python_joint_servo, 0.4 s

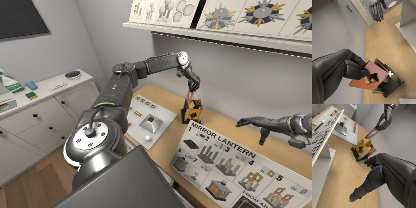R joints 95 23 -102 75 118 -50 -37, 579 0 241, 0 0 -100, 20 98 0, 81, tips 13 -10 103, 18 89 104, 3 90 105, -11 90 102, -24 88 86. L joints 88 59 -84 73 113 -63 -44, 600 335 274, 2 -1 -100, -62 78 -2, 0, tips 14 -35 105, 18 -48 106, 4 -46 105, -10 -43 103, -23 -43 91. Torso joints 830. Base. Head 52 44. Camera 107 65 655, 45 57 -69, 78 -62 0
right.servo_j([1.656, 0.400, -1.779, 1.305, 2.062, -0.870, -0.637])
right.gripper.move(0.081)
right.move_thumb(0.013, -0.010, 0.103)
right.move_index(0.018, 0.089, 0.104)
right.move_middle(0.003, 0.090, 0.105)
right.move_ring(-0.011, 0.090, 0.102)
right.move_little(-0.024, 0.088, 0.086)
left.servo_j([1.532, 1.033, -1.474, 1.267, 1.970, -1.107, -0.761])
left.gripper.move(0.000)
left.move_thumb(0.014, -0.035, 0.105)
left.move_index(0.018, -0.048, 0.106)
left.move_middle(0.004, -0.046, 0.105)
left.move_ring(-0.010, -0.043, 0.103)
left.move_little(-0.023, -0.043, 0.091)
torso.move(0.830)
base.move(0.000, 0.000, 0.000)
head.move(0.900, 0.761)

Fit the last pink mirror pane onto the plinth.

right.servo_j([1.655, 0.400, -1.778, 1.304, 2.062, -0.871, -0.639])
left.servo_j([1.511, 1.027, -1.468, 1.259, 1.977, -1.091, -0.780])
left.move_thumb(0.013, -0.052, 0.098)
left.move_index(0.017, -0.037, 0.102)
left.move_middle(0.004, -0.043, 0.104)
left.move_ring(-0.010, -0.041, 0.102)
